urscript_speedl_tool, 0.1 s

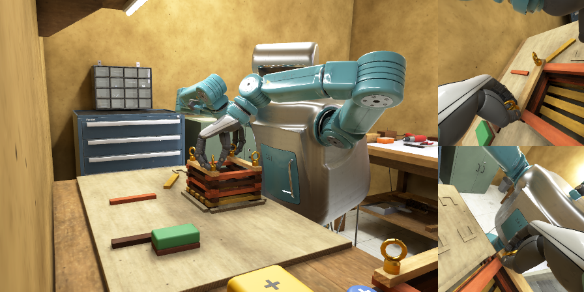R 41 198 1016, 0 100 0, 71 0 71, 10, tips 16 34 123, 21 59 124, 4 60 124. L -12 200 833, 0 100 0, 100 0 1, 11, tips 16 -35 123, 21 -61 125, 4 -61 124. Base. Camera 338, 0 18 98, 100 -1 0

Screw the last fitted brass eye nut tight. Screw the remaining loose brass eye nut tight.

speedl(in_tool([0.006, -0.009, 0.001, 0.00, 0.00, 0.80]), a=5) # right
rq_move(255) # right
set_thumb([-0.007, -0.017, 0.005]) # right
set_index([0.000, 0.000, 0.000]) # right
set_middle([-0.001, 0.009, 0.000]) # right
speedl(in_tool([-0.006, 0.012, 0.002, -0.01, 0.00, 0.79]), a=5) # left
rq_move(255) # left
set_thumb([0.002, 0.021, -0.003]) # left
set_index([-0.001, -0.013, -0.001]) # left
set_middle([0.000, 0.000, 0.000]) # left
set_base([0.000, 0.000, 0.00])
